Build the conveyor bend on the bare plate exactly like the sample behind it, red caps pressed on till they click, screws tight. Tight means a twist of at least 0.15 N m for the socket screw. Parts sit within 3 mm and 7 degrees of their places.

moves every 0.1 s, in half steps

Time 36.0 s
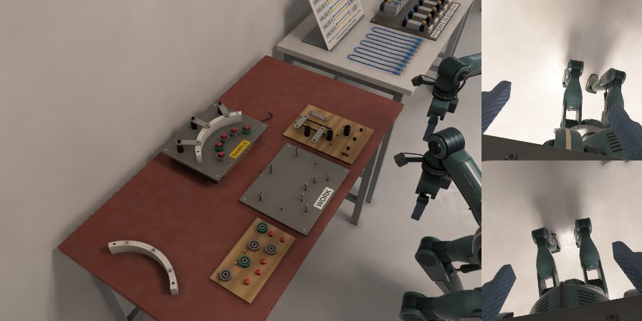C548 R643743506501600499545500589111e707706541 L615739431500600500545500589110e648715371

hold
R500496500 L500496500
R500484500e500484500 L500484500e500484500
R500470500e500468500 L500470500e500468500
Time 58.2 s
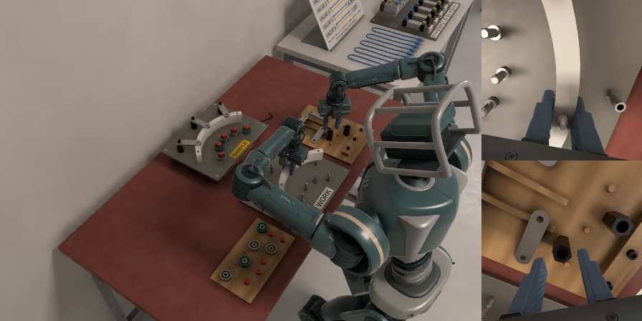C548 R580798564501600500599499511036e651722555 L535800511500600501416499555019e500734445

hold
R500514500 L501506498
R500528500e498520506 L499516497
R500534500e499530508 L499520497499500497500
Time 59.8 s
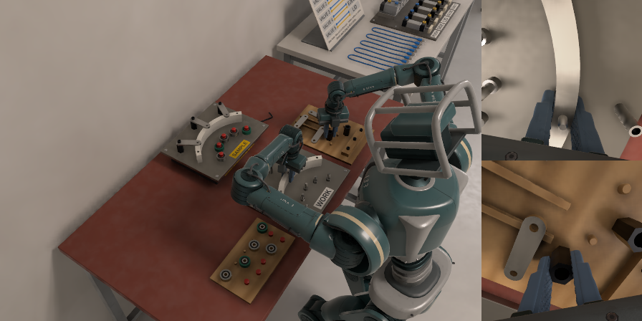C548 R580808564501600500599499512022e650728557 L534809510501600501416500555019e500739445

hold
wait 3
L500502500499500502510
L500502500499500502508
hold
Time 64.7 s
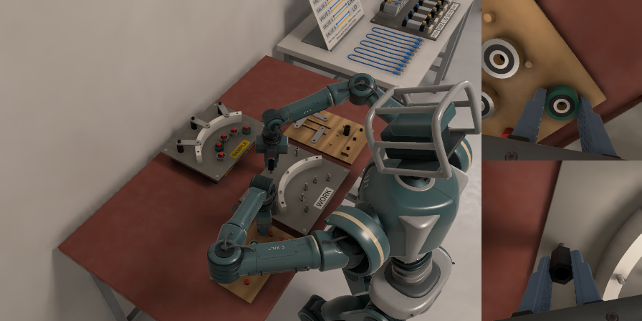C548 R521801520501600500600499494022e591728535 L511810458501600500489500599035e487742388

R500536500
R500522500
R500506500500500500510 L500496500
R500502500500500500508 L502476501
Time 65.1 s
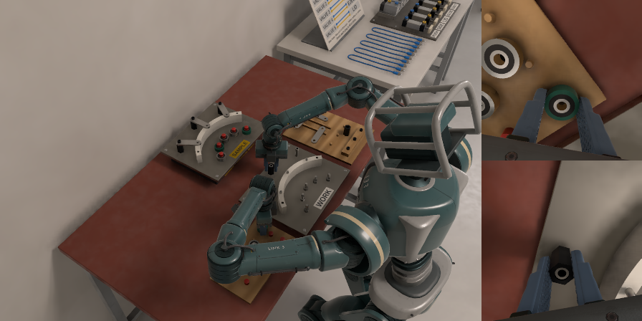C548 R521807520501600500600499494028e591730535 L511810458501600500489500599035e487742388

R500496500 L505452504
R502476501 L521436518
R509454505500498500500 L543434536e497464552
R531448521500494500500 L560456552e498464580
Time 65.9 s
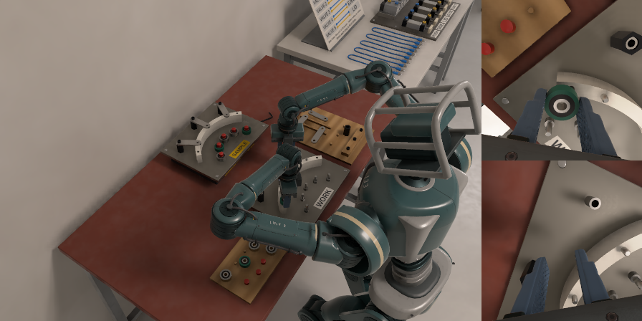C548 R534796529500600500600500504031e607721545 L530795475501600500489500599035e488733416

R585498554499482497500 L579500567
R587500555500480500500 L581500568
R584500556500482500500 L579500567
R586498557501482498500 L581500568e554496590
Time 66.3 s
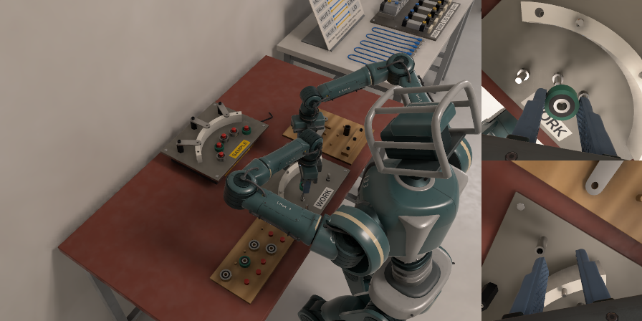C548 R555795543500600500598500520033e627721553 L550795491501600500488500599035e497732439

R587498555501482498500 L579500567e560494584
R585498554500482500500 L577500566
R584498556500482500503e589508505 L574502563
R584500556501482498500 L555510548
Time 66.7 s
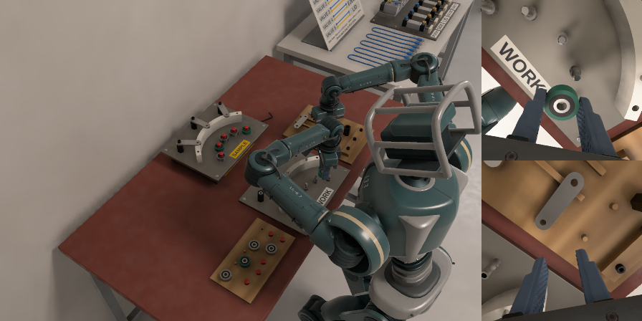C548 R575795555500600499594500533033e648723556 L567796506501600500488500599035e511732457

R584500556501482498500 L534518531
R583502554499482497500 L514514513501500498500
R578502550500484500500
R559510539500488500500
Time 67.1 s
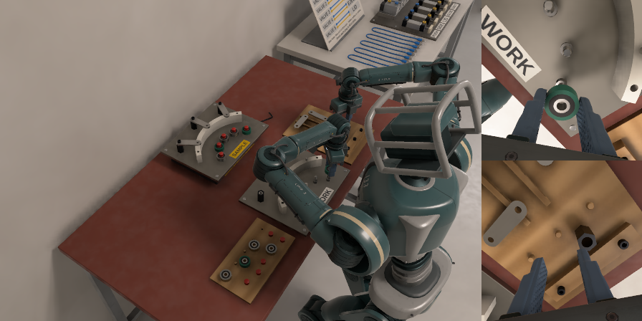C548 R593795567501600499589500546036e666728554 L572798510501600500488500599035e516734461

R537516523501492498500
R517514512
hold
R500500500500500500500
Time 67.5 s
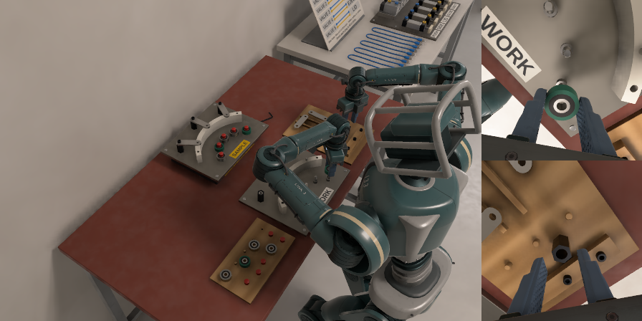C548 R598798570501600499587499549036e669730553 L571798510501600500488500599035e516734461

hold
R500502500 L500502500
R500514500500498500500 L500512500
R500526500500496500500e493500502 L500520500
R500534500500496500500 L500518500
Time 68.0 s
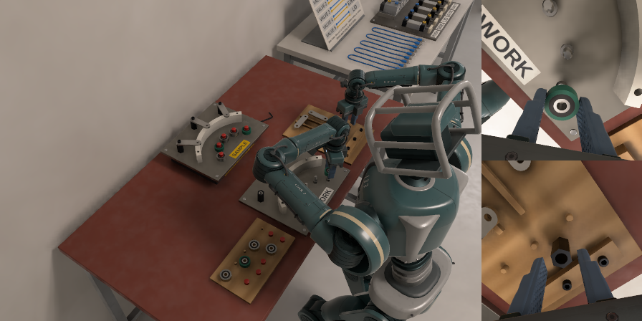C548 R598801570501600499586499550036e669731554 L571800510501600500488500599035e516735461

R500534500 L500516500
R500532500 L500526500
R500524500 L500538500
R500514500 L500528500
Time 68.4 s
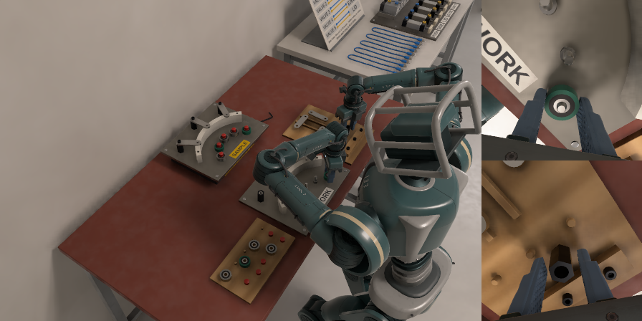C548 R598807570501600499586499551036e668732554 L571806510501600500488500599035e516738461

hold
L500502500
hold
R500500500500500500464
hold
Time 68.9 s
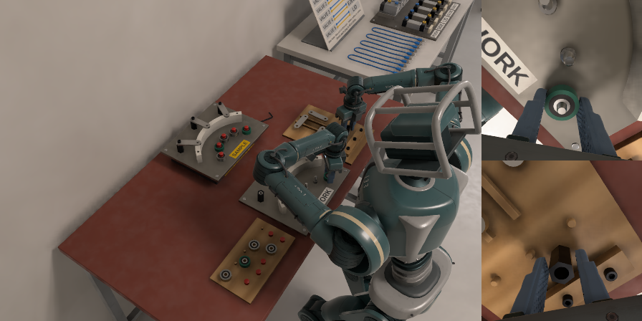C548 R598808570501600499586499551028e668733554 L571807510501600500488500599035e516739461

hold
hold
hold
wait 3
L500502500500500500510
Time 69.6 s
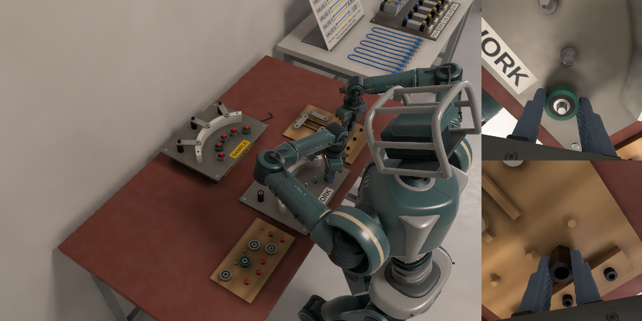C548 R598808570501600499586499551022e668733554 L571807510501600500488500599035e516739461

L500502500500500500509
hold
hold
R498488499 L500486500
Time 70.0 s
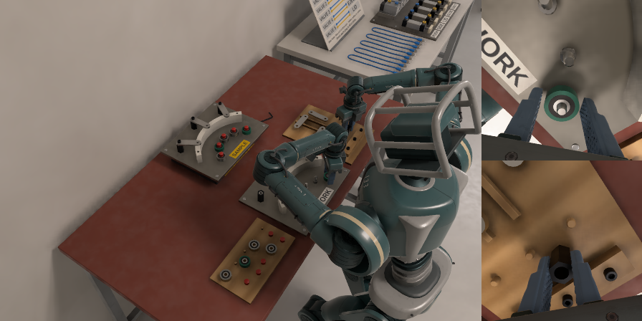C548 R598808570501600499586499551022e668733554 L571807510501600500488500599044e516739461

R494466498500498500500 L499464497
R475452487500494500500 L484450484
R445454469500486500500 L463450460
R424464457501480498500e434466509 L444462441500500500496
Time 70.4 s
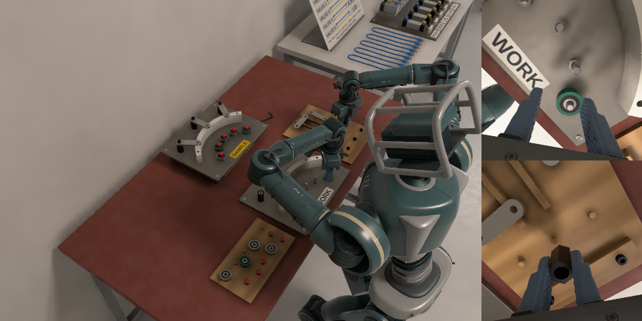C548 R590798566501600499582500558022e664729555 L566797504501600500489500599044e511734457

R415476452500480500500 L433484429
R413484451500480500500 L430498426500500500497
R411488451500478500500 L428502425
R411486451499478502500 L430504426
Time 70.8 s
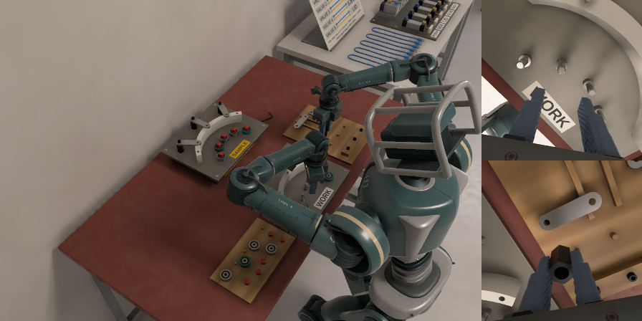C548 R570795555502600500571499570022e645724556 L551796488501600501489499599039e497732439

R411486451499478502500e413486489 L429504423e454496404
R413486451500478500500e412488485 L431502424497500501496
R415488452500478500500e412492480 L429502423
R428498458500482500500e429496480 L428504425
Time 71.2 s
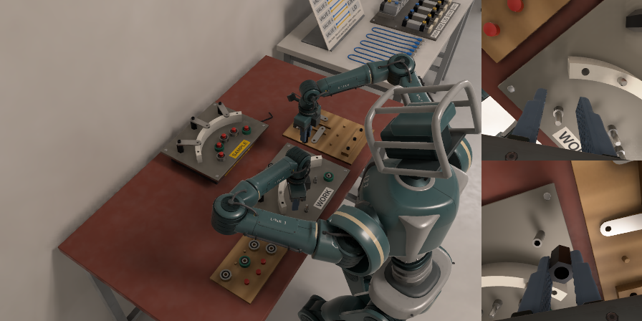C548 R551792545502600500559499581022e625722553 L535797471501600501489499599035e488732416

R450508472499488502500 L430502426
R472512484499492502500 L432504426499500502496
L433512429
L448522442
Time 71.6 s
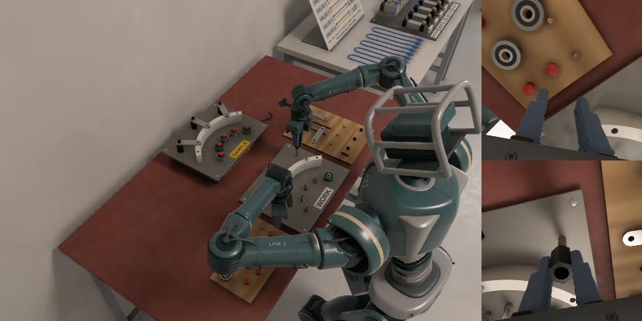C548 R546794541501600500555500584022e618723551 L521799455501600501488499599031e487736391

L469532466498500499500
L486528485
L495514496
hold
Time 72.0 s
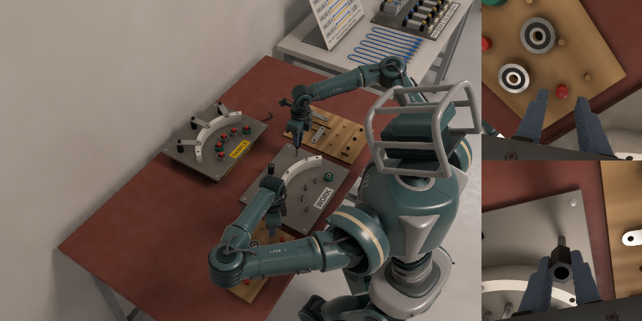C548 R546794542501600500555500584022e618723551 L518803452501600500489500599031e488739384

hold
L500500500
R500506500 L500508500
R500516500 L498520499
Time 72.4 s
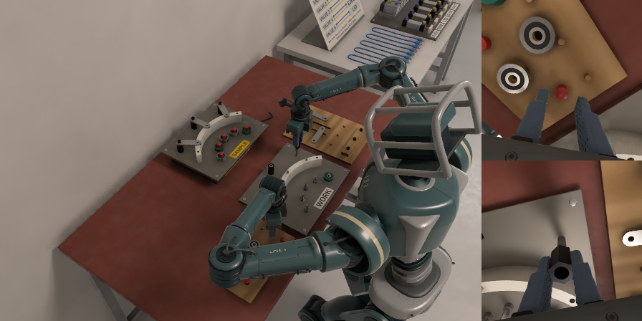C548 R546794542501600500555500584022e618723551 L518804452501600500489500599031e488739384

R500520500 L498528499
R500516500 L500528500
R500510500 L502520501
R500508500 L500510500
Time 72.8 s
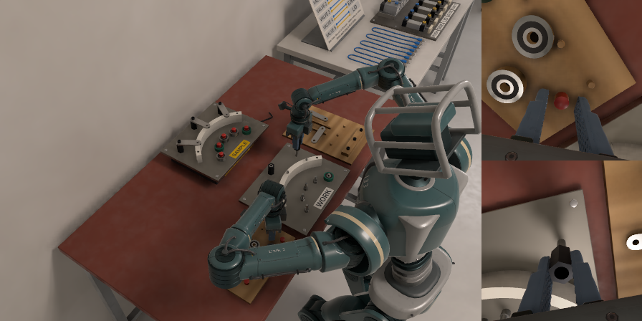C548 R546798542501600500555500584022e618725551 L518810452501600500489500599031e488742385

R500506500
hold
hold
L500498500500500500469
hold
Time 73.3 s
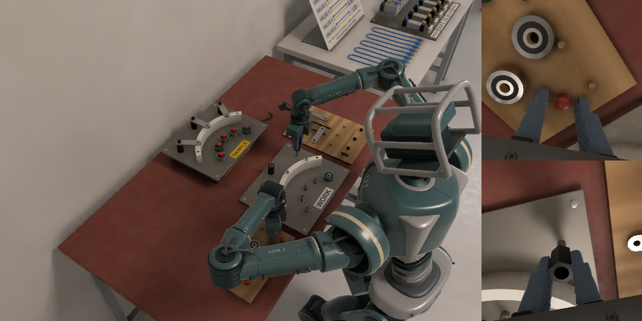C548 R546799542501600500555500584022e618725551 L518810452501600500489500599031e488742384

L500500500
R500500500
hold
hold
